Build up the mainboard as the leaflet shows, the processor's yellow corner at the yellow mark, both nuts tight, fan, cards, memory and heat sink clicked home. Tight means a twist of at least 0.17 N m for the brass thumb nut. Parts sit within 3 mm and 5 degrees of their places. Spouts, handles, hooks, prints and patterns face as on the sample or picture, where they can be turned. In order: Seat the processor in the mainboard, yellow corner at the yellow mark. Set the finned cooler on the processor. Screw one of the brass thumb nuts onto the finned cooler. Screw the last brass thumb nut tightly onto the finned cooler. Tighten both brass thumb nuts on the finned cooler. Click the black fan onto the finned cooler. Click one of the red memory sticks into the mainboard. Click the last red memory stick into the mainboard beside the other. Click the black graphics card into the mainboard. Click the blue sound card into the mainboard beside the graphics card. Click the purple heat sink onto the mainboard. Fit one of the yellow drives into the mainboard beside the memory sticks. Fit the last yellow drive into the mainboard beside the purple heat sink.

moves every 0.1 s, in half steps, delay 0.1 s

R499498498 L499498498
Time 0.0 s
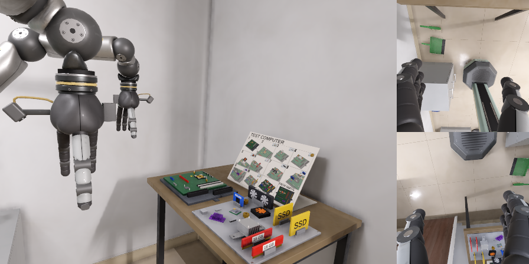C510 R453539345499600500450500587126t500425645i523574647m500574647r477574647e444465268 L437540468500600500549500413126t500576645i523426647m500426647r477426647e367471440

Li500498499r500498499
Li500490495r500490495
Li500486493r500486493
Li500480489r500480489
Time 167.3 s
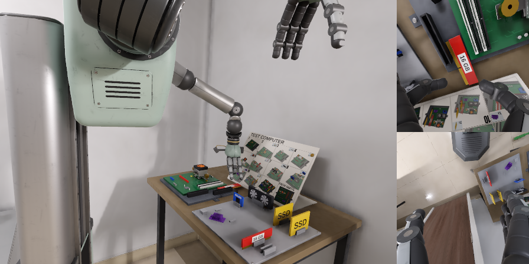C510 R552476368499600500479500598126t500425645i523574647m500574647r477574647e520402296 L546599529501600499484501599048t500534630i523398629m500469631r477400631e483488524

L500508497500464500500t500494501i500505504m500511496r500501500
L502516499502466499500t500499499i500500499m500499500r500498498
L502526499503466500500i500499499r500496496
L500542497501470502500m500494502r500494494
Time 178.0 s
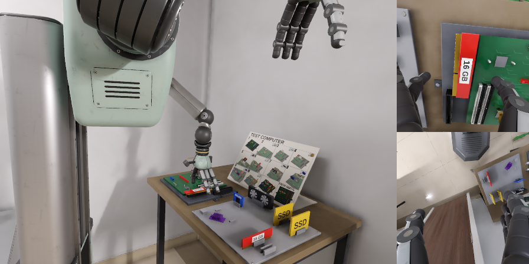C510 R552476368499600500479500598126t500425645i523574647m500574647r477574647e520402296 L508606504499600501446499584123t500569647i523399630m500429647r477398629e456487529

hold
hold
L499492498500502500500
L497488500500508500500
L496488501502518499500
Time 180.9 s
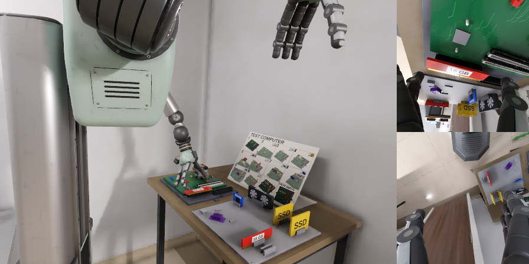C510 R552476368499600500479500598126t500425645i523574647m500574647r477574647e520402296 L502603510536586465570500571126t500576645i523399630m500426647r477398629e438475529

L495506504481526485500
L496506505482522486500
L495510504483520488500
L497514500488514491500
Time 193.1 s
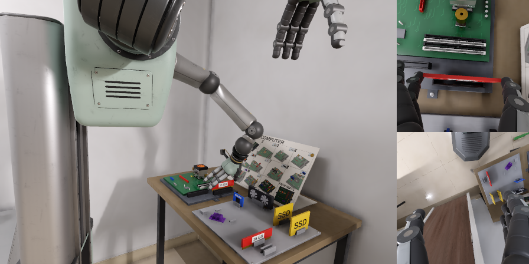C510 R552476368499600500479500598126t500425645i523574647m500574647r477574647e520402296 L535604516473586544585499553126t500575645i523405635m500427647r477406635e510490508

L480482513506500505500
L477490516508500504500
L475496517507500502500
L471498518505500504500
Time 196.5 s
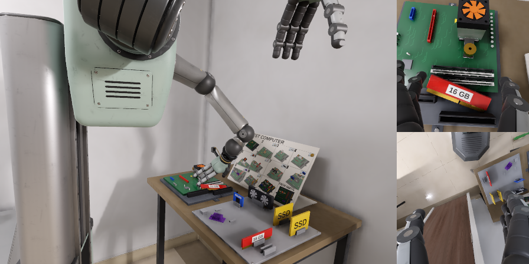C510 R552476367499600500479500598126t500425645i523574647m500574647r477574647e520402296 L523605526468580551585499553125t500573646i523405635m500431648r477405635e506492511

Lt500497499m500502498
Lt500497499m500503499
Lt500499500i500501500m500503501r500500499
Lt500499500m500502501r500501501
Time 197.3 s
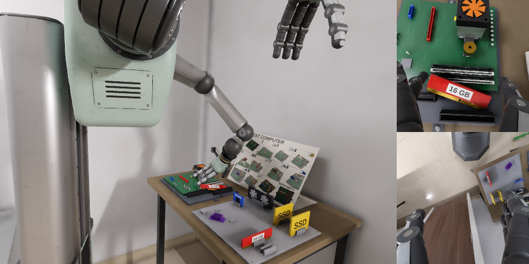C510 R552476367499600500479500598126t500425645i523574647m500574647r477574647e520402296 L523605526470582548585500552124t500572645i523402633m500430647r477401632e502490515

L498498501470508491500i500497498
L500496500469510489500
L500496500467510487500i500496496
L500498500469510489500
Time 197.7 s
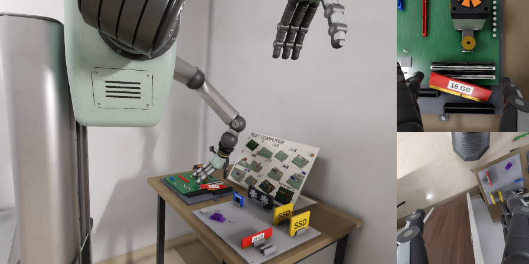C510 R552476368499600500479500598126t500425645i523574647m500574647r477574647e520402296 L524605526479593530589505546126t500576645i523400632m500426646r477401632e489485523

L500500500469512489500
L502500499470512491500
L502500499474510492500
L500500500478508494500
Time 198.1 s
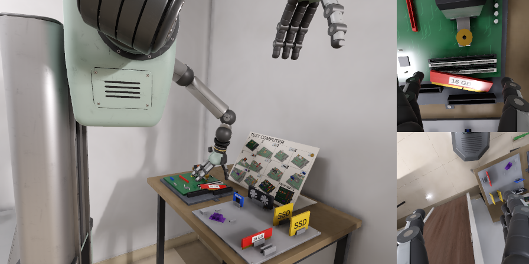C510 R552476368499600500479500598126t500425645i523574647m500574647r477574647e520402296 L524605525488599510593508537126t500576645i523398629m500426646r477401632e479483526

L499500498482506496500
L499500498486504495500
L498502497486504495500
L498502497486504495500
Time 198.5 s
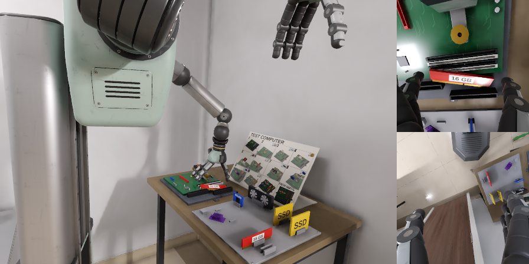C510 R552476368499600500479500598126t500425645i523574647m500574647r477574647e520402296 L524606525492600497595509531126t500576645i523398629m500426646r477401632e476483527

L499502498488504497500
L500504497488506497500
L500510497490504497500
L498512497493502498500
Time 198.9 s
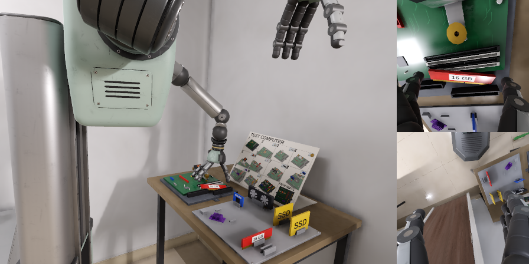C510 R552476368499600500479500598126t500425645i523574647m500574647r477574647e520402296 L525607525494599488596510527126t500576645i523398629m500426646r477401632e476484527

hold
hold
hold
L498500497
L496502495
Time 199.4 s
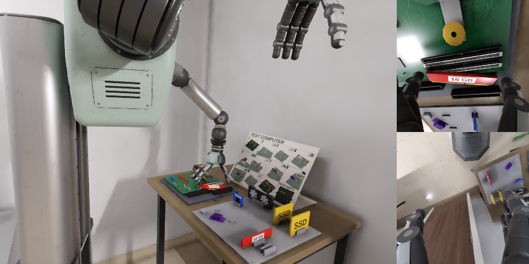C510 R552476368499600500479500598126t500425645i523574647m500574647r477574647e520402296 L524609525494599486596509526126t500576645i523398629m500426646r477401632e476485527

L496504495
L498506497
L498506497
L498506497
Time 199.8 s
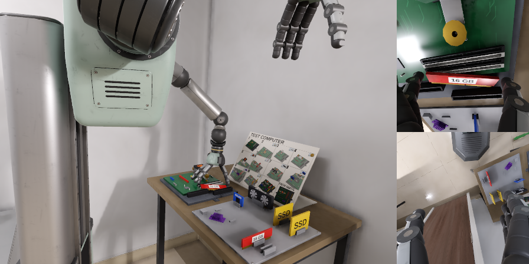C510 R552476368499600500479500598126t500425645i523574647m500574647r477574647e520402296 L524610524494599486596510526126t500576645i523398629m500426646r477401632e476486527

L498504497
L498502497
L499502498
L499502498t500498500m500502500r500497497
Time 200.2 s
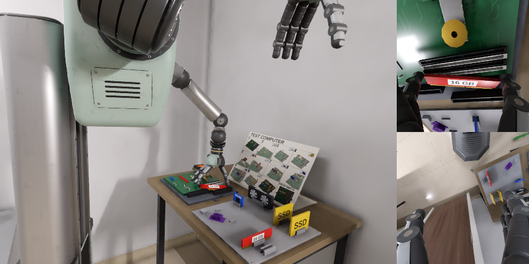C510 R552476368499600500479500598126t500425645i523574647m500574647r477574647e520402296 L524612524494599486596509526126t500576644i523398629m500426646r477401632e477486526

L499500496500502500500m500505500
Lt500498501m500502501
Lt500496502i500503502m500504502r500498498
L499498498t500495502i500503503m500505502r500499499
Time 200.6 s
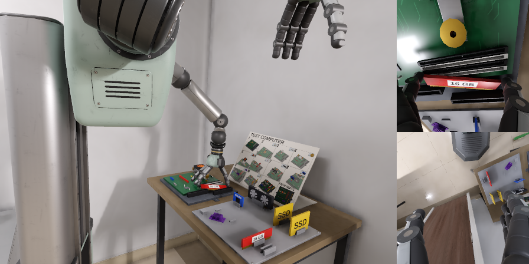C510 R552476368499600500479500598126t500425645i523574647m500574647r477574647e520402296 L524612524494599486596510526126t500576644i523398629m500426646r477401633e477486526

Li500503503r500500499
Li500503503
Li500505504r500499499
hold
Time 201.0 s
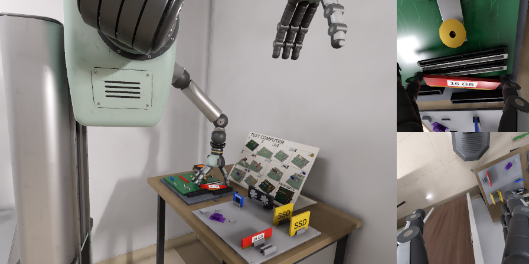C510 R552476368499600500479500598126t500425645i523574647m500574647r477574647e520402296 L524612524494599486596509526126t500575645i523401633m500427646r477405636e477486526

hold
L498490497
L499482496
L502480496503496500500
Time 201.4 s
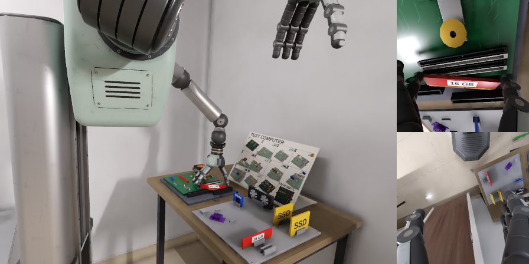C510 R552476368499600500479500598126t500425645i523574647m500574647r477574647e520402296 L524611524494599486596510525126t500575645i523405635m500427646r477405636e476486527

L501480494504494499500
L501484494504494499500
L499488496506494501500
L501490494507494499500
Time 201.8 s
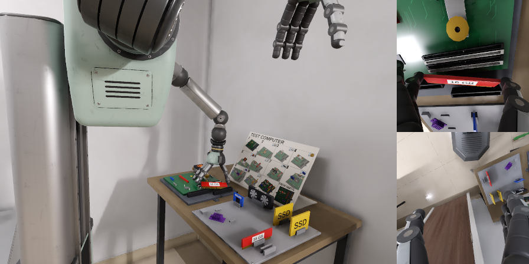C510 R552476368499600500479500598126t500425645i523574647m500574647r477574647e520402296 L525608523495599488595509530126t500575645i523405635m500427646r477405636e475484527

L504490495507494499500
L504490495507492499500
L502490496507492499500
L499490496507492499500
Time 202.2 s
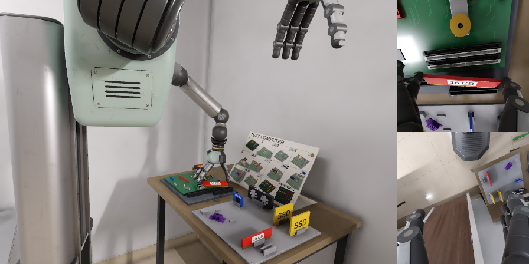C510 R552476368499600500479500598126t500425645i523574647m500574647r477574647e520402296 L525606523495600493593507535126t500575645i523405635m500427646r477405636e474483528

L501490494507492499500
L501492494508494501500e509494498
L501494494508494501500e513494497
L502494496506492501500
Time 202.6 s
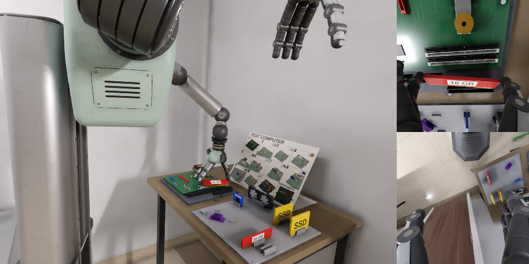C510 R552476368499600500479500598126t500425645i523574647m500574647r477574647e520402296 L526605522495600499591505540126t500575645i523405635m500427646r477405636e475482528

L501494494506492501500
L501492494508492501500
L501492494508492501500
L501494494508494501500
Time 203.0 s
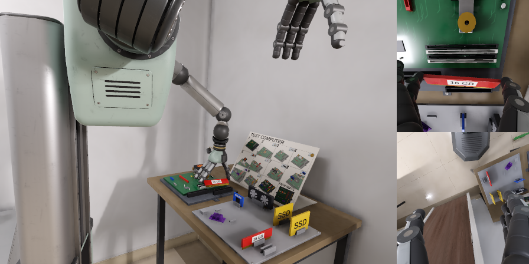C510 R552476368499600500479500598126t500425645i523574647m500574647r477574647e520402296 L526604522495600504589503546126t500575645i523405635m500427646r477405636e476482527

L501494494508494501500
L502494496507492502500
L502494496506492501500
L502494496506494501500
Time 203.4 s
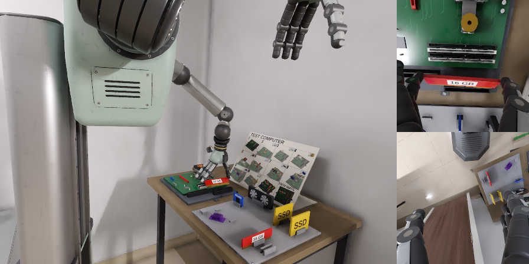C510 R552476368499600500479500598126t500425645i523574647m500574647r477574647e520402296 L527603522493599509586501551126t500575645i523405635m500427646r477405636e478482527

L501494494506496501500
hold
L499496498503498500500i500501501m500506502
hold
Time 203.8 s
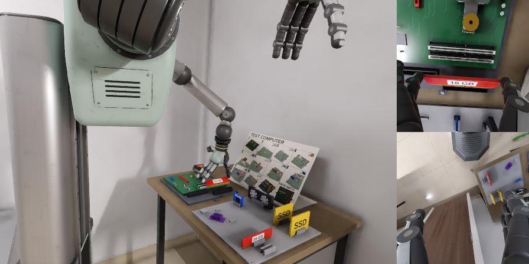C510 R552476368499600500479500598126t500425645i523574647m500574647r477574647e520402296 L527603521493599512585500553126t500575645i523405635m500427646r477405636e479483526

hold
L499500496501500502500
L501502494504500502500
L501504494505500504500
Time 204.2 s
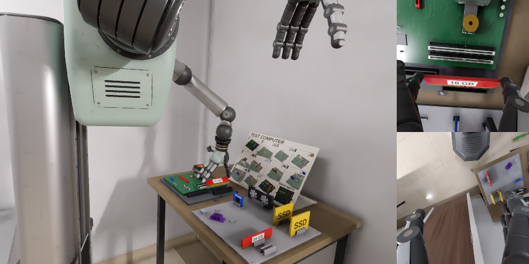C510 R552476368499600500479500598126t500425645i523574647m500574647r477574647e520402296 L527603521492599513584500554126t500575645i523405636m500427646r477405636e480483526

L501506494505500504500
L502506496507500502500
L502506496507500502500
L502506493506500505500
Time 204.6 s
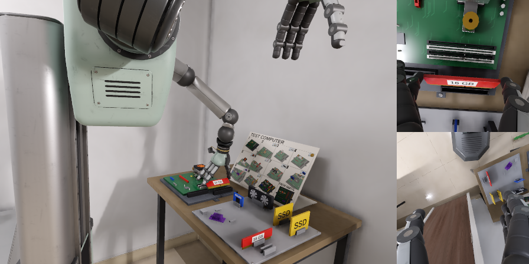C510 R552476368499600500479500598126t500425645i523574647m500574647r477574647e520402296 L528605521490598517584499554126t500575645i523405636m500427646r477405636e484484524

L501504494506500505500
L502504496507500502500
L501504494506500501500
L502502493
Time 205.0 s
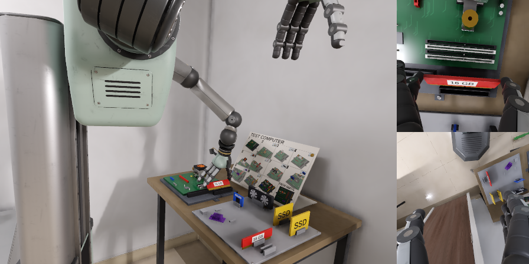C510 R552476368499600500479500598126t500425645i523574647m500574647r477574647e520402296 L529606520487597522584499554126t500575645i523405636m500427646r477405636e488486523

L501498492501500502500
hold
L501498494
L502496493496500498500
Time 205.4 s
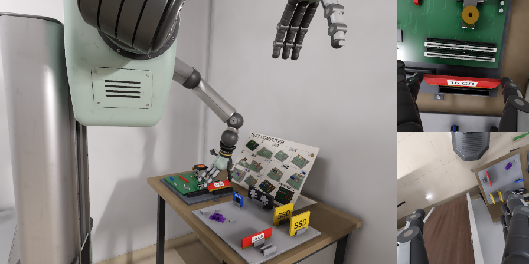C510 R552476368499600500479500598126t500425645i523574647m500574647r477574647e520402296 L529606519486596523584500554126t500575645i523405636m500427646r477405636e490486522

L502494493494500495500
L501494494492500493500
L501494494491500495500
L502494493491500495500
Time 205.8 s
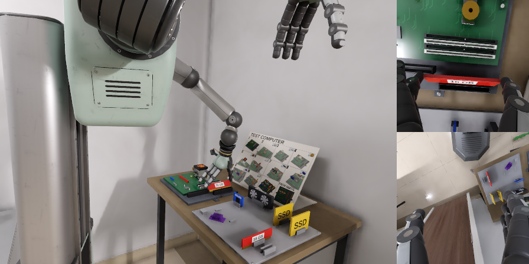C510 R552476368499600500479500598126t500425645i523574647m500574647r477574647e520402296 L530606518489598518584499554126t500575645i523405636m500427646r477405636e486485524

L502494493491500495500
L502494493492500493500
L501496492492500493500
L499496493491500495500
